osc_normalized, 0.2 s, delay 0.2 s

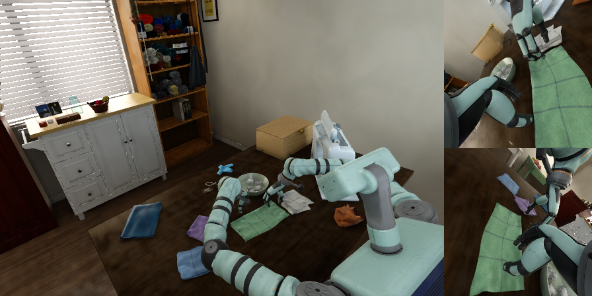R 612 -78 76, -3 -3 -100, 49 87 -4, 38, tips 13 14 104, 18 64 106, 3 65 105. L 680 50 76, -2 3 -100, -52 85 3, 38, tips 13 -14 104, 17 -64 105, 3 -65 105. Base. Camera -24 540 845, 76 -44 -47, -54 -84 -8

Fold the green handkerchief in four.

[-0.034, 0.059, -0.006, 0.010, -0.007, 0.149, 0.05, 0.000, 0.000, 0.000, 0.000, 0.000, 0.000, 0.000, 0.000, 0.000, -0.021, -0.059, -0.007, -0.017, -0.004, -0.157, 0.05, 0.000, 0.000, 0.000, 0.000, 0.000, 0.000, 0.000, 0.000, 0.000, 0.000, 0.000, 0.000]
